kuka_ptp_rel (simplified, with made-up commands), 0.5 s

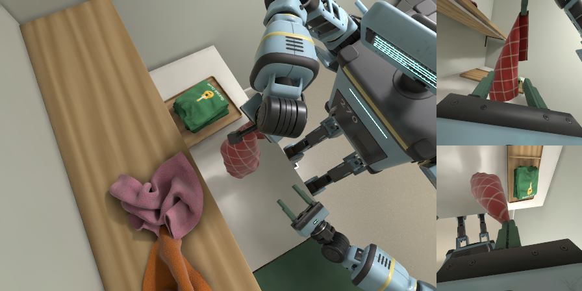R joints 153 8 -112 76 -54 112 39, 459 -103 462, -11 -42 -90, 34 -87 36, 2. L joints 73 65 -85 121 -149 -27 29, 411 105 249, 29 -95 13, -96 -29 1, 61. Torso joints 452. Base. Camera 670 116 1044, -15 -31 -94, -91 42 0

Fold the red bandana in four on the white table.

R: PTP_REL {A1 -1.85, A2 -1.26, A3 -2.68, A4 -6.56, A5 6.83, A6 2.33, A7 13.77}
R: GRIP(0.0)
L: PTP_REL {A1 5.26, A2 0.11, A3 -3.21, A4 -0.65, A5 -2.79, A6 -0.47, A7 5.63}
